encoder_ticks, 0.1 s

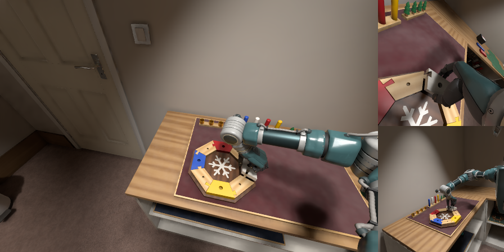R joints 85 45 -103 107 71 -110 164, 467 -226 73, 0 1 -100, -17 -99 -1, 48, tips 15 15 124, 24 78 125, 7 78 125, -10 42 56, -22 42 51. Torso joints 643. Base. Camera 136 0 608, 72 4 -70, 5 -100 0
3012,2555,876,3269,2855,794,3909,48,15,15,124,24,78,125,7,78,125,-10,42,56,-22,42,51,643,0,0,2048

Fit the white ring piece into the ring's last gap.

3022,2551,853,3266,2860,810,3912,33,18,50,115,22,61,122,6,61,120,-10,42,57,-21,41,52,646,0,0,2048
